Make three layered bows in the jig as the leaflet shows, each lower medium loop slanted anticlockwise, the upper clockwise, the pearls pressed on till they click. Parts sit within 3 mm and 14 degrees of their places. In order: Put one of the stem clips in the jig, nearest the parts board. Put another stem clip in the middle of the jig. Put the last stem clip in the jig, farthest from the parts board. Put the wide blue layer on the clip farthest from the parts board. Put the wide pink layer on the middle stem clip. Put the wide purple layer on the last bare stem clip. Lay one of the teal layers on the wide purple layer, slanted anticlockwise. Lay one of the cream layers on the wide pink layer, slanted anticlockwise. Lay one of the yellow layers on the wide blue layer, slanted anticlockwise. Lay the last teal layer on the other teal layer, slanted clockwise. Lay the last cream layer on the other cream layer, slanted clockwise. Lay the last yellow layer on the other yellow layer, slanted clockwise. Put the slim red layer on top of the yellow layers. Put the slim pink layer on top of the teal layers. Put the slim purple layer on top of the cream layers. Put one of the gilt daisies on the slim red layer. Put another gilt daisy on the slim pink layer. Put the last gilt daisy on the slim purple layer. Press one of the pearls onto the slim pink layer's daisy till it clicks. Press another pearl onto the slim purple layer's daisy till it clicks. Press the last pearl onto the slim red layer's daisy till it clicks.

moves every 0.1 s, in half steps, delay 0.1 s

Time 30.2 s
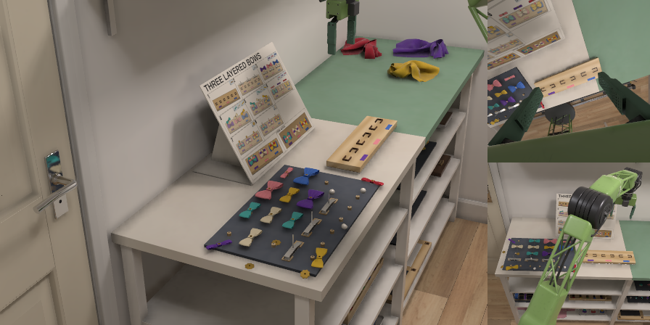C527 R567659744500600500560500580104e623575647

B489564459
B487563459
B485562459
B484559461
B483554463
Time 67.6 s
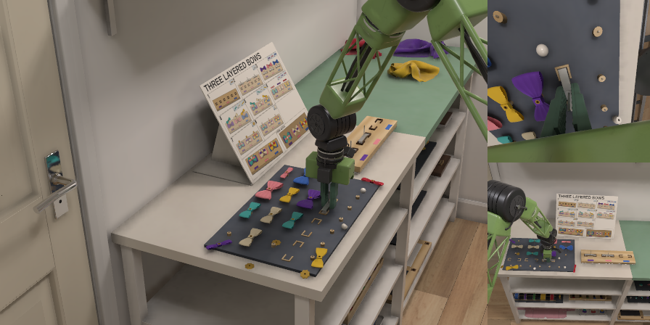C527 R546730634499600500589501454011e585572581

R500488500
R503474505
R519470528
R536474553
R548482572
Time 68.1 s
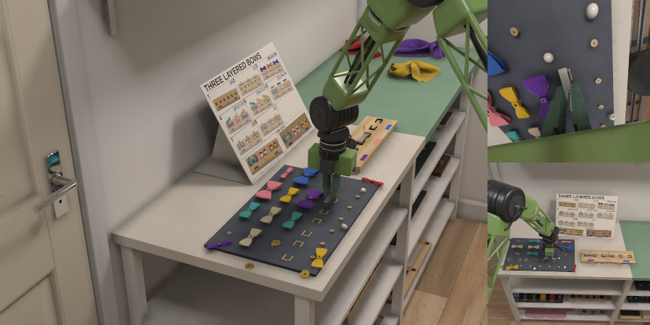C527 R549725639499600500589501454011e588570580

R553488581
R554494585
R556494584
R554496585
R554498587
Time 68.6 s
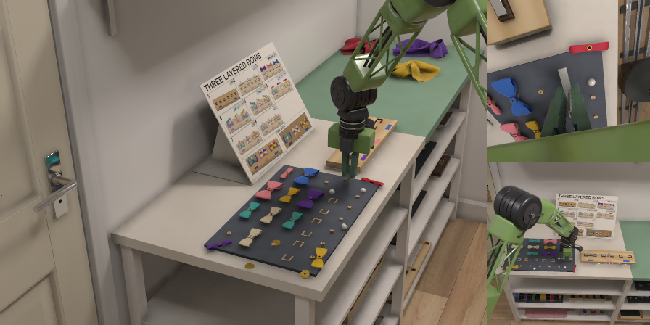C527 R563722661499600500589501454011e599573591

R550496589
R547496588
R544498590
R542496591
R540496592
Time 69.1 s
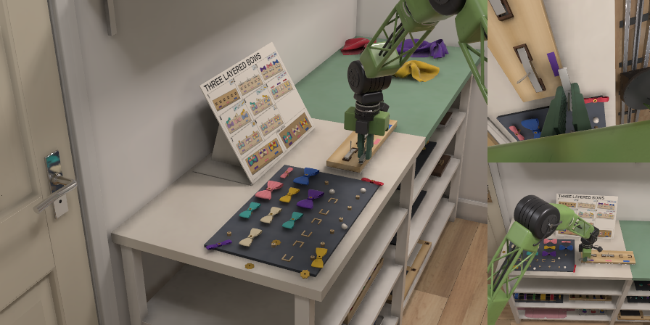C527 R577721686499600499589500454011e608581604

R537498594
R533498595
R529496597
R528496598
R523498598
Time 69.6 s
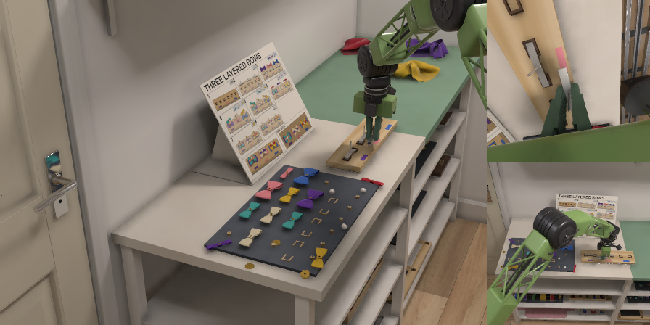C527 R586720713499600499589500454011e614594617

R521500599
R522500596
R521502590
R519504585
R516508571
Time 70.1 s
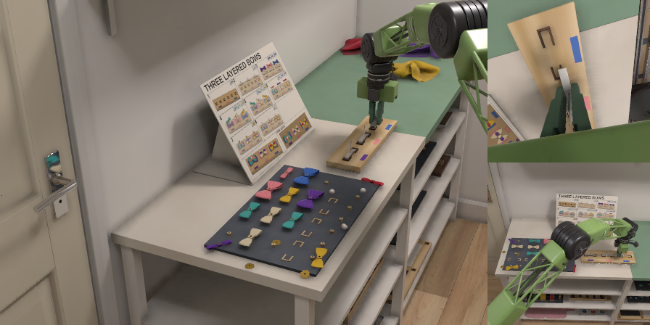C527 R592720739499600499589500454011e618614632

R511512553
R506512533
R503514519
R502508508
hold
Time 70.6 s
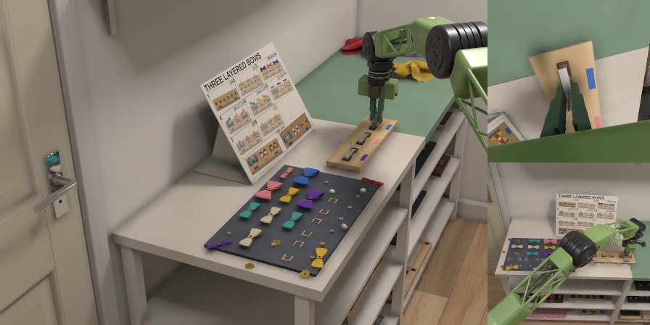C527 R595723750499600500589501454011e619629641

hold
hold
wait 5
R500506500
R501510502497500499500
R501510502
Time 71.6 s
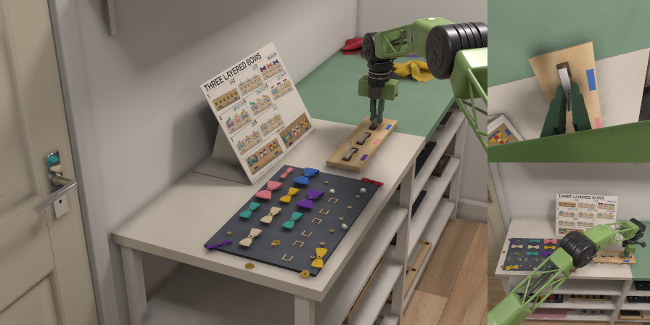C527 R595724750499600500589500454011e619629641

R500508500
R499504498
R500506500
R500508500
R500510500
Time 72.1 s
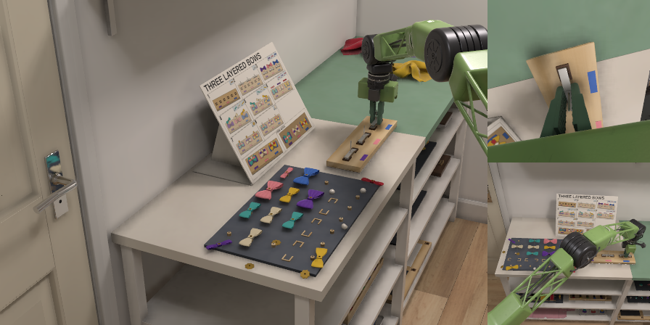C527 R595725750500600499589500454011e619631642

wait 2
R500506500
R502504499
hold
R502504499
hold
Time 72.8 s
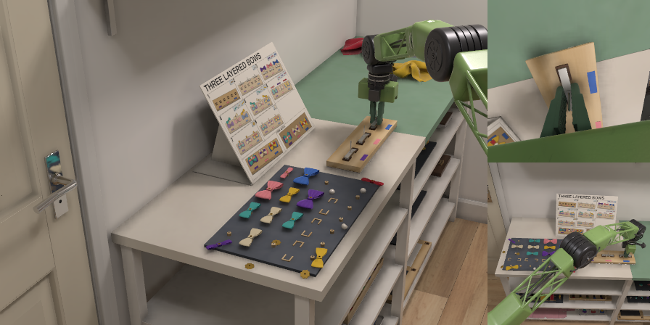C527 R595726750500600499589500454011e619631642

hold
R500500500
R500502500
R498504501
R498504501
R500502500
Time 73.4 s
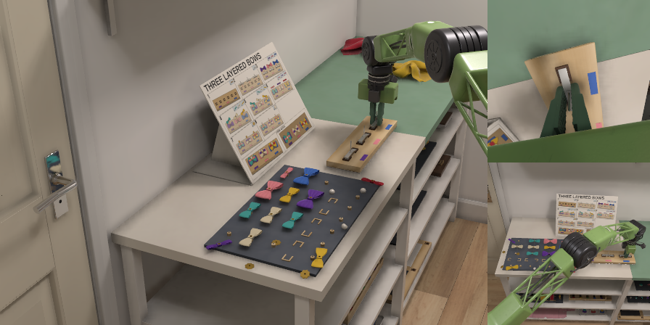C527 R595726750500600499589500454011e619632642

hold
hold
R500500500500500500510
R500500500500500500509
hold
hold
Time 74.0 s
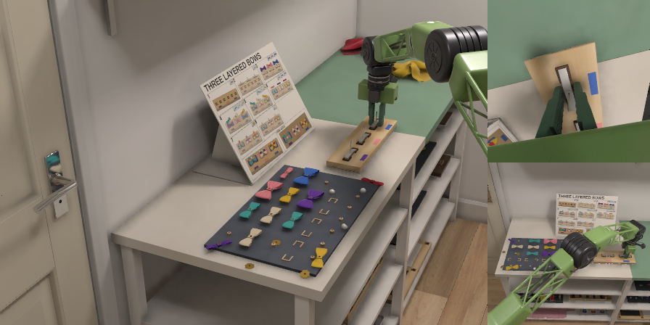C527 R595726750500600499589500454020e619632642

R500490500
R500468500
R500446500
R500434500
R500446500
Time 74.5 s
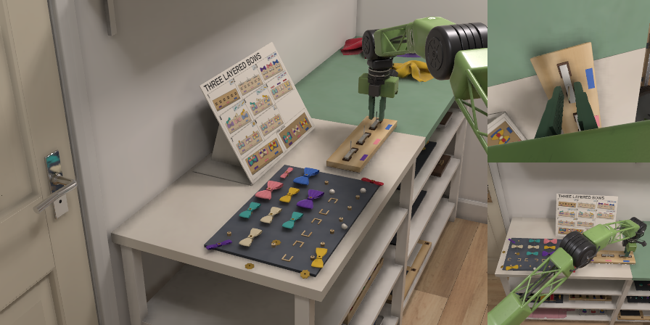C527 R595720750500600499589500454020e619629641

R500474500
R500496500
hold
hold
hold
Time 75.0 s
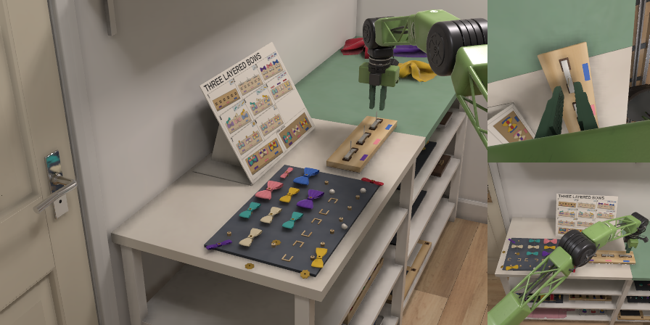C527 R595713750500600499589500454020e619627640

hold
R501500502
hold
hold
hold
R482492478500500500508
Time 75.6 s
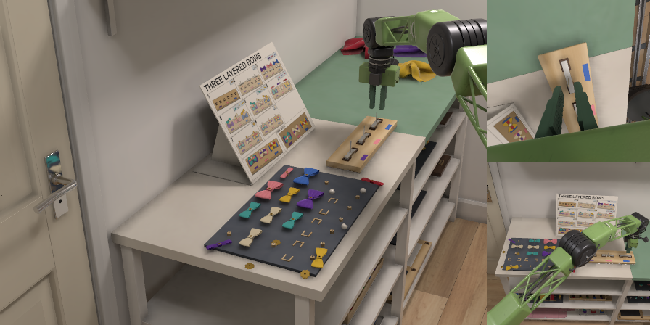C527 R595713750500600499589500454020e620627640

R464484456
R449482436
R444496425
R441498420500502500500
R439500421
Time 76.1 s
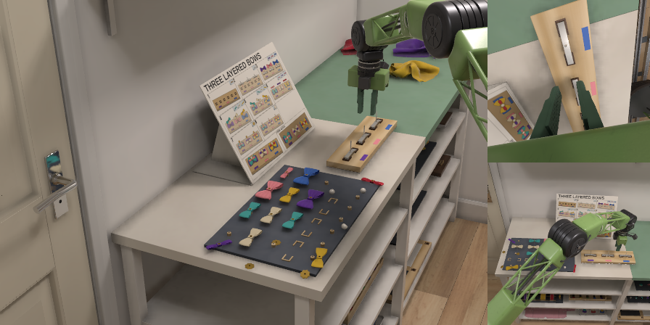C527 R583711735500600499589500454028e614613631

R439504421
R439504421
R439502421
R439504421
R439502421
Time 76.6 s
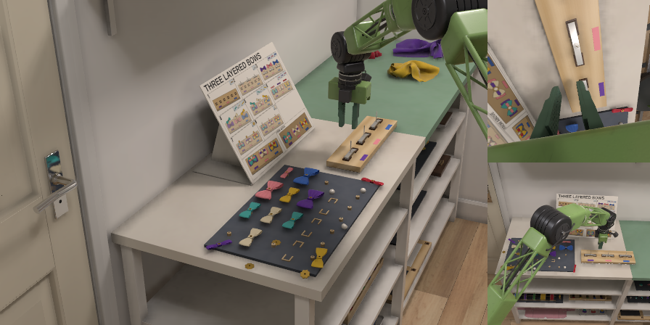C527 R566711713500600499588500453028e605598618

R440502423500500500500
R439502421
R439504421
R439506421
R440510423
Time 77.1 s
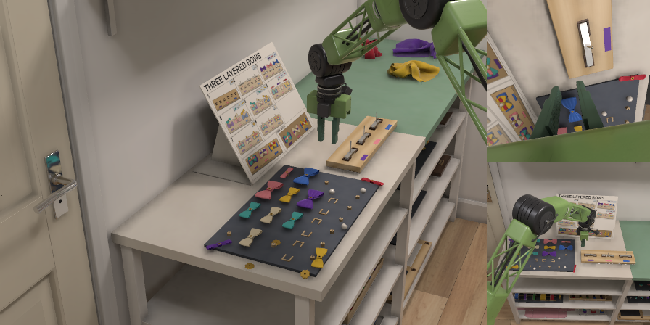C527 R549712691500600500588500453028e595588605

R445514427
R451518435
R461524450
R473526464500502500500
R485524479
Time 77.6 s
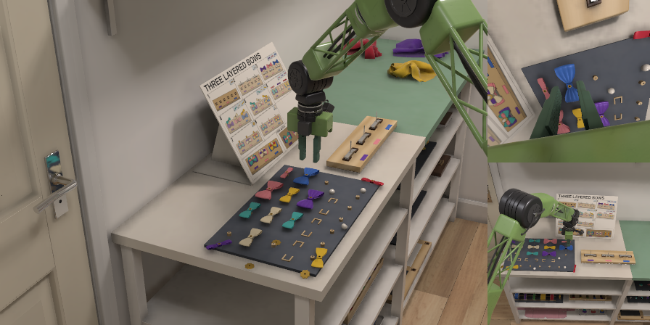C527 R536717673500600500588500453028e586584596

R494518492
R497510499
hold
hold
hold
hold
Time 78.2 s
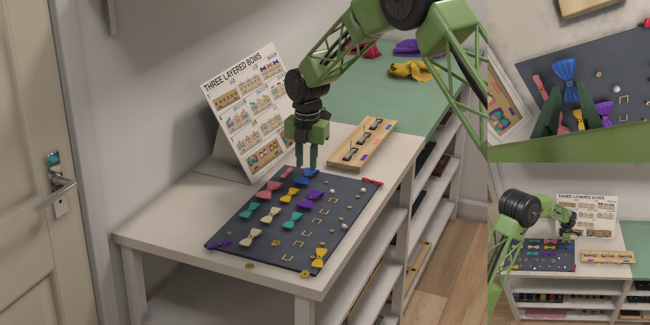C527 R535721671500600500588500452028e584585596

R501514497500498500500
R501528497500496500500
R499532498
R499526498
R500518500
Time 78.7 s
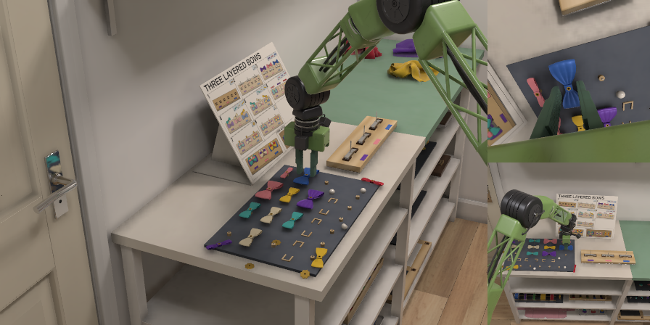C527 R535726671500600500589500454028e583587597

R501512502
R500506500
hold
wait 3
R500500500500500500472
hold
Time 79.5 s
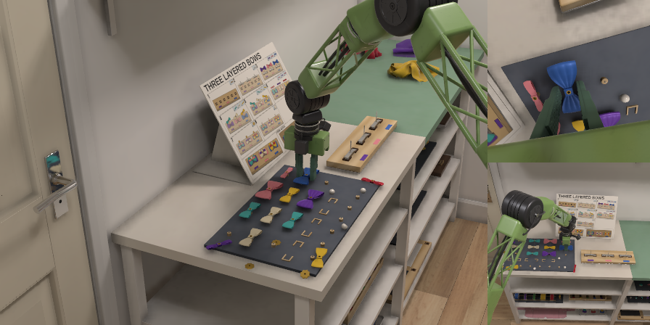C527 R535729671500600500589500454028e582589598

hold
hold
hold
hold
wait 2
R500486500
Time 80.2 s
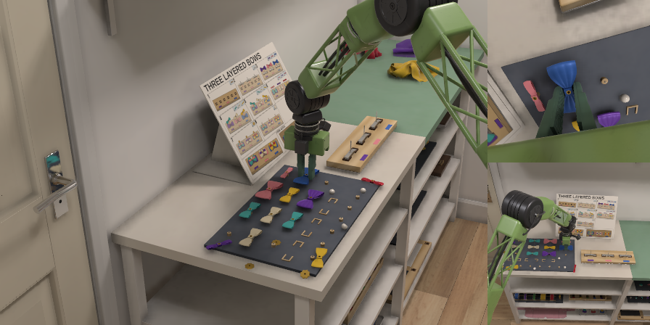C527 R535729671500600500589500454018e582589598

R505474504
R519466528
R536466558
R550470576
R554476585
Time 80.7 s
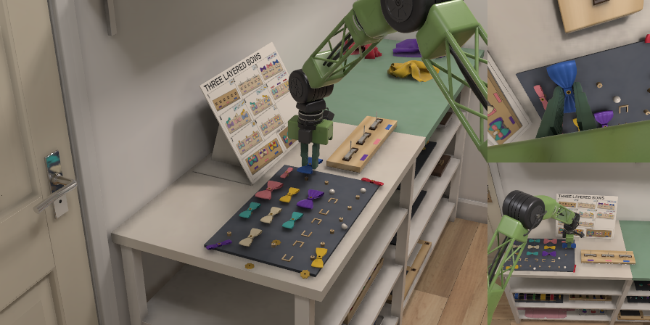C527 R539722678500600500589500454018e586588599

R556482588
R556484588
R556484588
R557486590
R557486590
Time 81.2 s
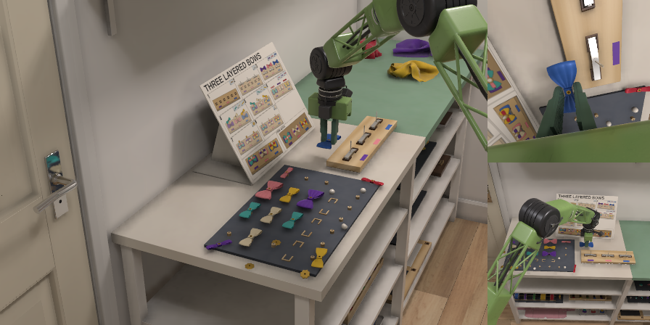C527 R554716702500600500589500454018e596594611

R556484588
R556486588
R556486588
R557486590
R557486590
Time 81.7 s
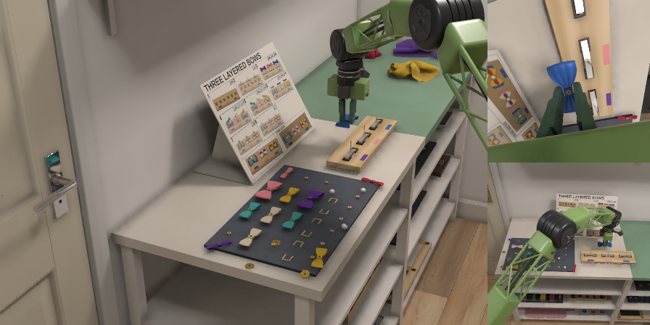C527 R570712726500600499589500454018e606607625

R553490585
R549494578
R541500567
R534504552
R520510535
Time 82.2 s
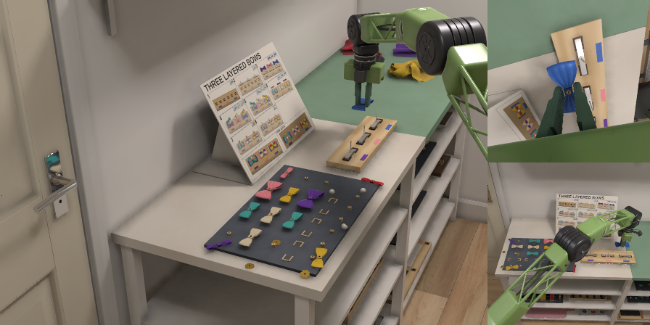C527 R584709749500600500589500454018e613627639

R512512519
R504508507
R501502502
hold
hold
